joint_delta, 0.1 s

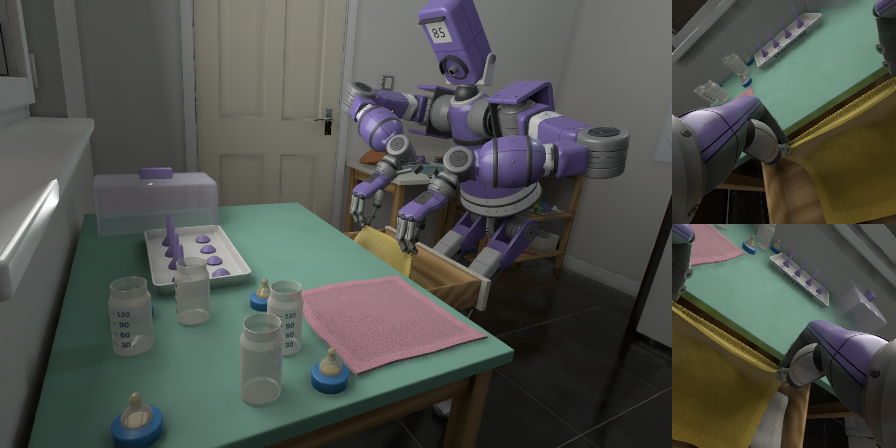R joints 128 3 -115 101 -127 73 -70, 492 95 818, -1 0 -100, 100 1 -1, 0, tips 15 43 123, 16 59 126, 4 57 126, -13 50 122. L joints 93 75 -79 122 44 -58 59, 490 286 818, -1 0 -100, -100 -1 1, 0, tips 15 -43 123, 16 -59 126, 4 -56 126, -12 -50 122. Torso joints 355. Base. Camera 1076 985 1142, -46 -84 -30, -89 46 7

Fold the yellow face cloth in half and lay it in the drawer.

R495499494496487497505500t503527487i503480492m501489495r500500500 L496496499493492506502499t505474487i503521491m500509495 B500500500
